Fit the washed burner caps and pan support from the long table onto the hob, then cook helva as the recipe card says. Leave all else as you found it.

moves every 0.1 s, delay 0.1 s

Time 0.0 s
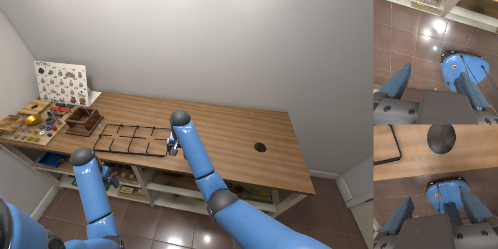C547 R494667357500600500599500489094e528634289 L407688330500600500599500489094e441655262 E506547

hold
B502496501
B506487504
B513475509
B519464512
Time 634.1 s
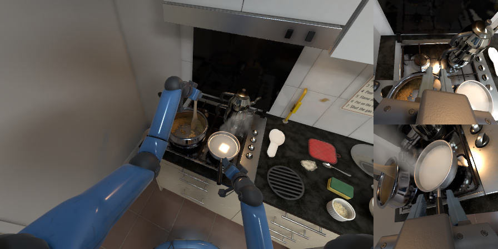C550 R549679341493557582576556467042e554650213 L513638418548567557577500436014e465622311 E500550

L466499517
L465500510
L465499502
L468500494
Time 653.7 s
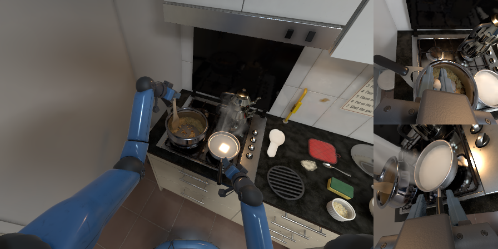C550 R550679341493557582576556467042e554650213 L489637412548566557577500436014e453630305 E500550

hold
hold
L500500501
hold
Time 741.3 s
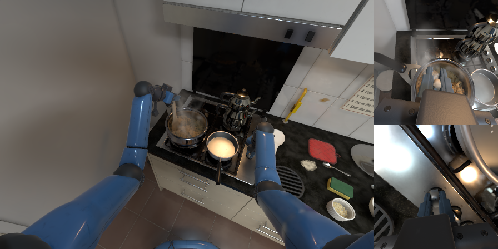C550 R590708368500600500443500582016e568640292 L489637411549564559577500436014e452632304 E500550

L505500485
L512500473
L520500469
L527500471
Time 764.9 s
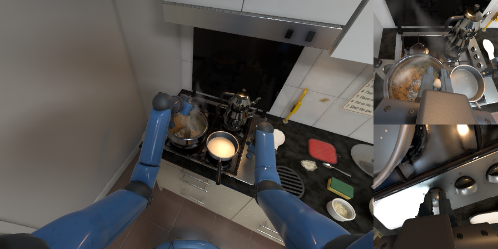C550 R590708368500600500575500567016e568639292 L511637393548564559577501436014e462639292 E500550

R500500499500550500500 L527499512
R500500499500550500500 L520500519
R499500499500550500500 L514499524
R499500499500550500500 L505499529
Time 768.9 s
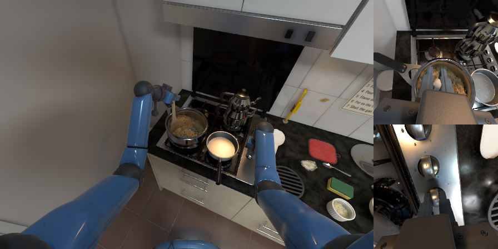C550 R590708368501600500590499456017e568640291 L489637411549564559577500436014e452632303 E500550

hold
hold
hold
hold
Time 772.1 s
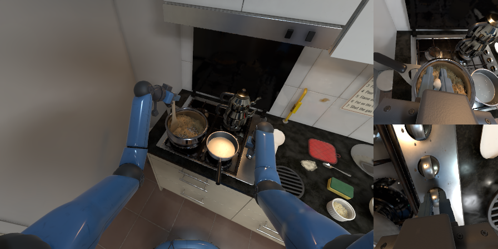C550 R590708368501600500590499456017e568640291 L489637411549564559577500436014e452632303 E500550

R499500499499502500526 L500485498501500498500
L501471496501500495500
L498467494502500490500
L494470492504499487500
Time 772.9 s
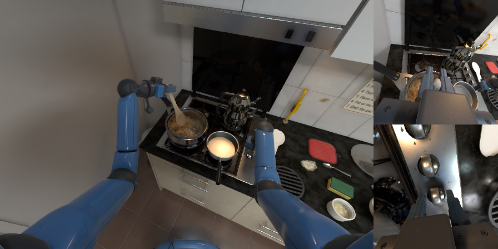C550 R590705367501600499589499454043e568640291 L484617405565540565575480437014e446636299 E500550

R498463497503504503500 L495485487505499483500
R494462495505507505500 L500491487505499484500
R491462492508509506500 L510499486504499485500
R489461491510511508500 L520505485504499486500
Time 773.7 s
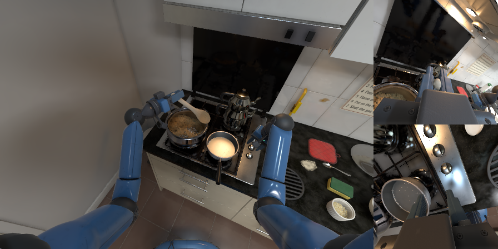C550 R582672363485596524570528435043e566647279 L499619393572502569563458435014e449648279 E500550

R480465500508513510500 L538518485502499489500
R479465501508513510500 L539519484503500489500
R477465502508512511500 L540519485503500489500
R477467503508512511500 L539519486503500489500
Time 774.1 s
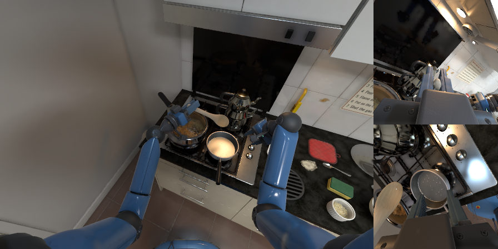C550 R573656363477589540551546427043e565648276 L516627386571487569556451434014e454651270 E500550

R479472504507510509500 L535517487503500490500
R483478504505509508500 L530516489502499492500
R484480503505508508500 L527515490502500493500
R484481503505509507500 L520518492502500493500
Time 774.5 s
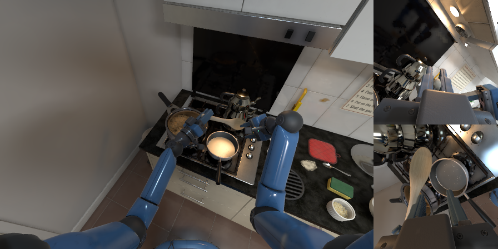C550 R564645365473581552534558426043e563649275 L530635381568475569550446432014e457651268 E500550

R484483503505510508500 L513522494502500493500
R483485504506510509500 L507518495501499495500
R482488504506511509500 L502508498
R483495504506513510500 L500501499500500499500
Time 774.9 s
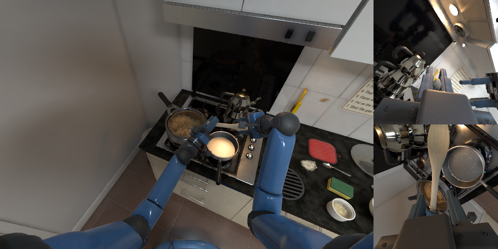C550 R557639366472573562514567427043e560650272 L534642379565470570546443432014e459651268 E500550

R486506504506514510500 L499499500
R488515503506513510500
R490521502505513511500
R493520502504511509500
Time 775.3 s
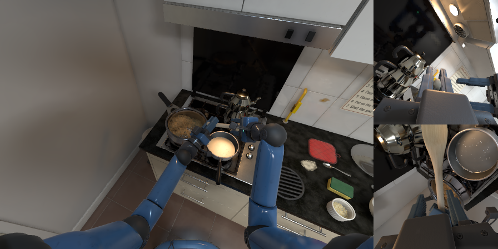C550 R551645368476563573488573433043e556653260 L534642379565470569546443432014e459651268 E500550

R497510501502506504500
R499502500
hold
hold
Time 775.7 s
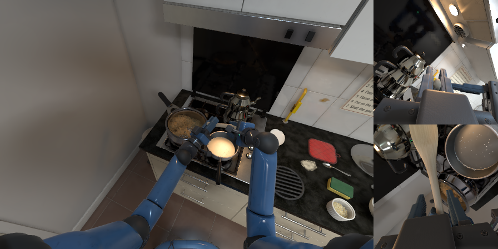C550 R551647368477561576481574435043e556654257 L534642379565470569546443432014e459651268 E500550

hold
R496505509498499499500
R492511518497498498500
R492513519497498499500
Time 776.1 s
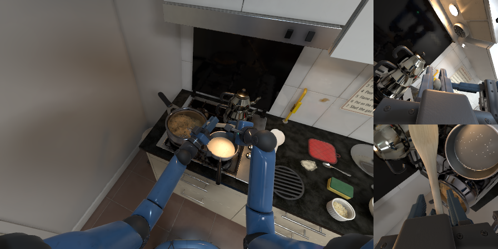C550 R549650373477563574483572433043e556653261 L534642379565469569546443432014e459651268 E500550

R493512516498499499500
R495510513499499499500
R497509510
R498504505 L500499499501500500500
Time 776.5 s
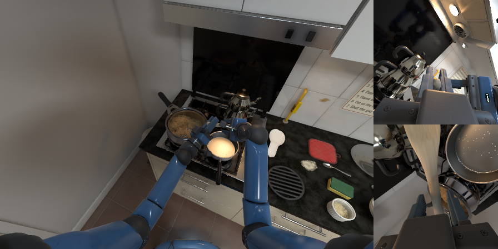C550 R547655378477565572485571431043e555652265 L534642379565470569546443432014e459651268 E500550

hold
hold
hold
R500500500500500500460
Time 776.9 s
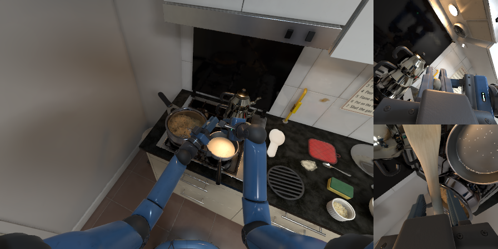C550 R547655379477565572485571431043e555652265 L534642379565469569546444431014e459651268 E500550

R500500500500500500460
R500500500500500500460
hold
R500499499500500500469
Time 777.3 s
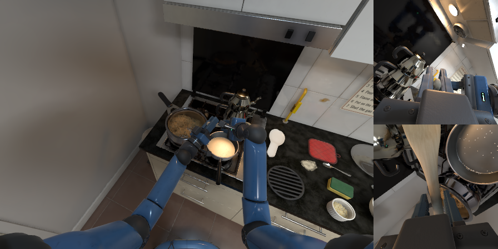C550 R546655379477565572485571431020e555652265 L534642379565469569546444431014e459651268 E500550

hold
hold
R500500500
hold
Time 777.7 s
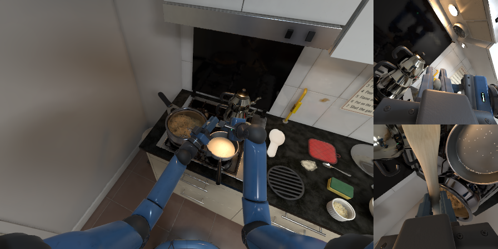C550 R547655379477565572485571431019e555652265 L534642379565469569546444431014e459651268 E500550

hold
hold
hold
L500499499500500500532
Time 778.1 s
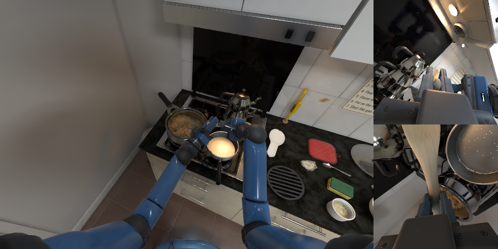C550 R547655379477565572485571431019e555652265 L534642379565469569546444431014e459651268 E500550

hold
hold
hold
hold
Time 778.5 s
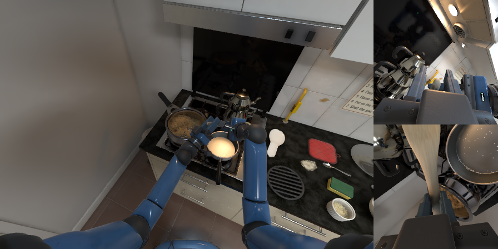C550 R547655379477565572485571431019e555652265 L534642379565469569546444431046e459651268 E500550

hold
hold
hold
L488505488
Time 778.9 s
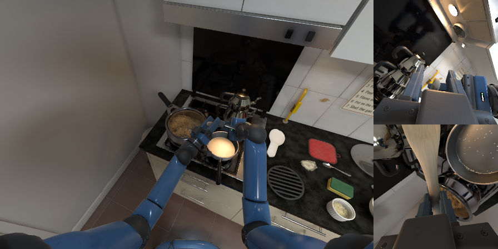C550 R547655379477565572485571431019e555652265 L534642379565469569546444431046e459651268 E500550

L475510476499500500500
L469511473498499502500
R501499498 L469506477497497505500
R509504498498497497500 L472503484495496507500
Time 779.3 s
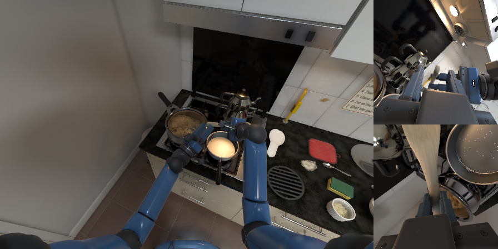C550 R547655379477565572485571431019e556652265 L522646369565474572550443434046e451654254 E500550

R518510498496494494500 L476500490494496507500
R522513499496493493500 L477500494493496507500
R522513499496493493500 L478500495493496507500
R522512498496494493500 L478499494494496507500
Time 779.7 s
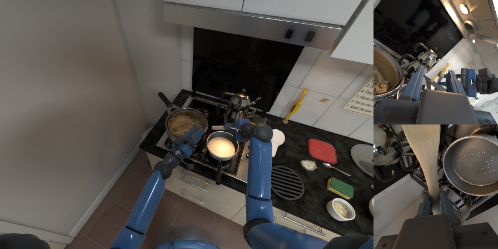C550 R555660378476571566499568426019e558651267 L511646365563488577560443443046e446655245 E500550

R521511497496494493500 L477499494494496507500
R523513497495493492500 L474499492493495509500
R528516497494491490500 L468499491491494511500
R533518497494490489500 L464499490490493512500
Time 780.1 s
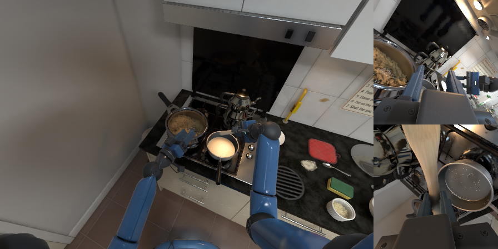C550 R568667377479580556519560422019e561650272 L498645361556508582573448456046e445655238 E500550

R535519497494489489500 L462500490489493512500
R535519497494489489500 L462500490489493512500
R535519496493490489500 L462499490489493512500
R535518496493490488500 L461499489489493513500
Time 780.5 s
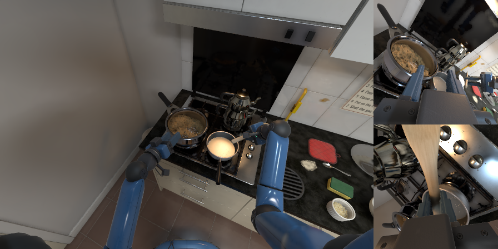C550 R581675376483587546538549421019e566648276 L483645357545528585584455470046e444654233 E500550

R535518497494489488500 L461499489489493513500
R535519497493489488500 L461498489489493512500
R535518497493490488500 L461498488489493513500
R535518496494490489500 L461499488489493513500
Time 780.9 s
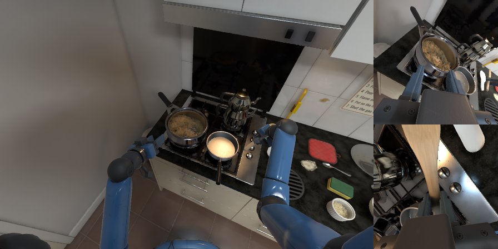C550 R597683374493593535558532425019e571645282 L465644352529549582594468486046e446655234 E500550

R536518496494489489500 L462498488490493513500
R536517497494489488500 L462497488489494513500
R535517497494489488500 L461497488489494513500
R535517497494489488500 L461497488489494513500
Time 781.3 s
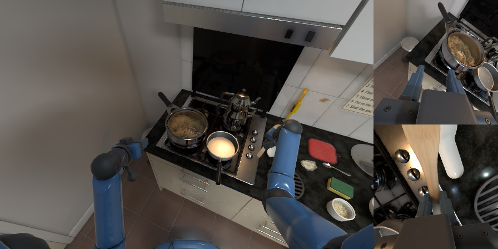C550 R613692373504597525574514435019e575641286 L448643347509565575599486500046e446655240 E500550

R536517497493490488500 L461498488489494513500
R528513498495492491500 L470498491491495510500
R512505499 L486499496
R502501499
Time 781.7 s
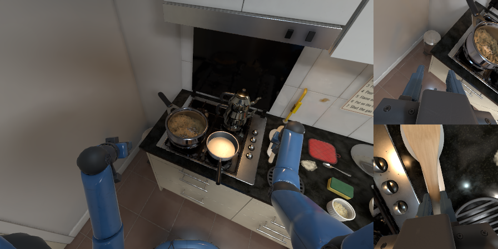C550 R624697372513597519582501443019e579638289 L435642342495574567600499508046e446655246 E500550

hold
hold
hold
R500499501
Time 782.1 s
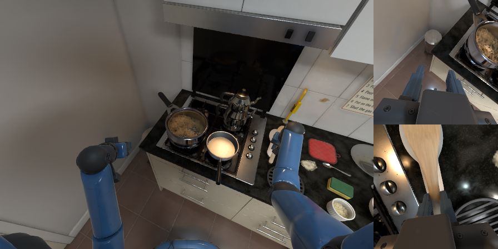C550 R624697372513597520582501443019e579638290 L435642343495574567600500508046e446655247 E500550

R500499502 L501500501
hold
hold
hold
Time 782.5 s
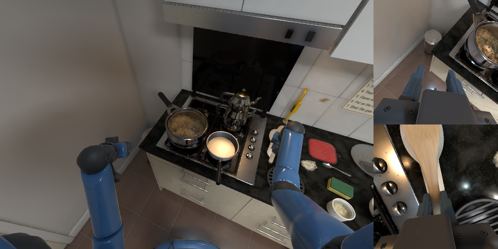C550 R624697372513597520582501443019e579638290 L435642343495574567600500508046e446655247 E500550

R500510499
R500521498499500499500
R500524498
R499520500
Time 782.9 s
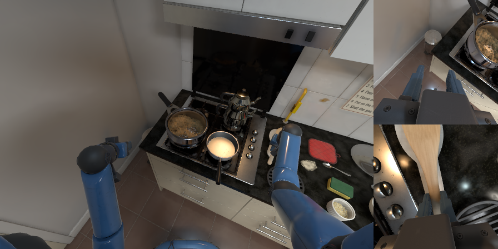C550 R624704372514597519582499443019e579637291 L435642343495574567600500508046e446655247 E500550

R499515500
R500511499
R500506499
hold
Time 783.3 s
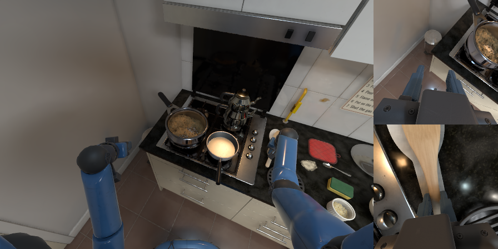C550 R624710372514597519582499443019e579637291 L435642343495574567600500508046e446655247 E500550

hold
hold
R500499500500500500513
hold
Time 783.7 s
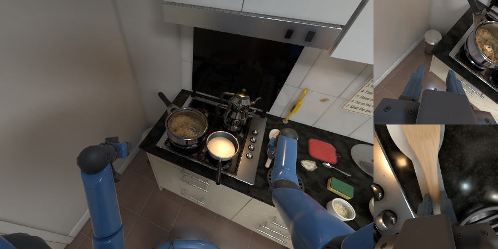C550 R624710372514597519582499443019e579637291 L435642343495574567600500508046e446655247 E500550

hold
hold
hold
hold
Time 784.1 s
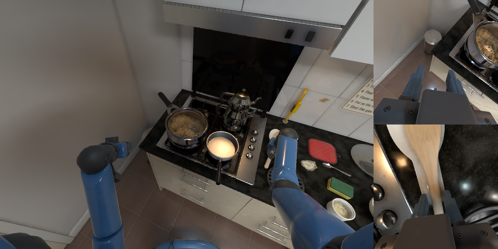C550 R624710372514597519582499443032e579637291 L435642343495574567600500508046e446655247 E500550

R499484500
R497469499
R487466496502497500500
R475470493503494500500
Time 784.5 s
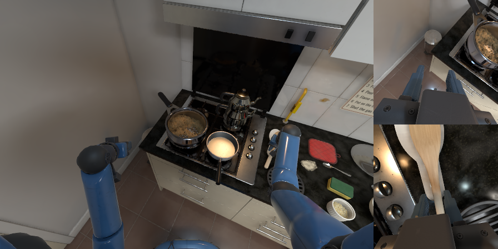C550 R622699371514597520583500444032e577640288 L435643343495574567600500508046e445655247 E500550

R464473490505492499500
R457475488506491498500
R453477486506490499500
R453477487506489499500
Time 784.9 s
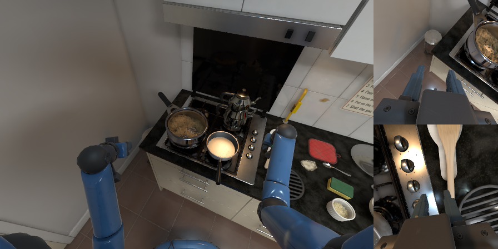C550 R604688366512595530590503456032e567648276 L436642343495574567600500508046e446655247 E500550

R453477487506489499500
R453477487506489499500
R453477487506490499500
R453477487506490499500
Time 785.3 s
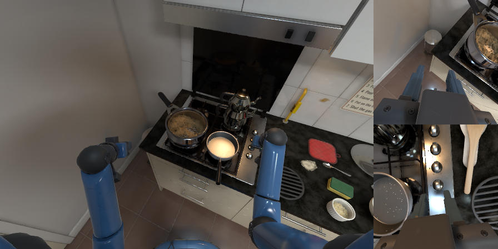C550 R584677361509591541596504471032e560652265 L435642343495574567600500508046e446655247 E500550

R453476487506489499500
R452476487506489499500
R453477487506489499500
R453477487506489499500
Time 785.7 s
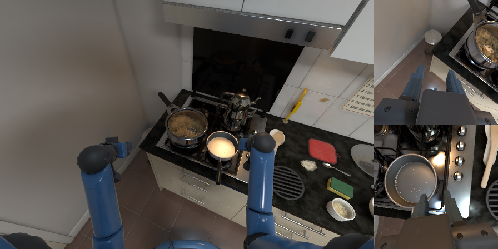C550 R561666354503586551599503489032e555654256 L436642343495574567600500508046e446655247 E500550

R453476488506489499500
R453476487506490499500
R452476487506490499500
R452476487506489499500
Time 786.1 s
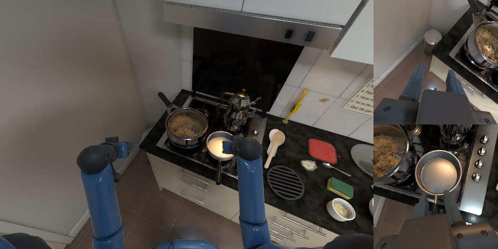C550 R542656350497581558600501503032e553655251 L435642343495574567600500508046e446655247 E500550

R453476487506489500500
R456478488506490500500
R473487493504494500500
R491495498
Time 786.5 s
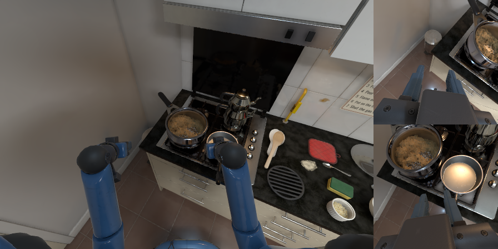C550 R525648345490577564599500516032e552655250 L436642343495574567600500508046e446655247 E500550

R500499500500499500500
hold
hold
hold
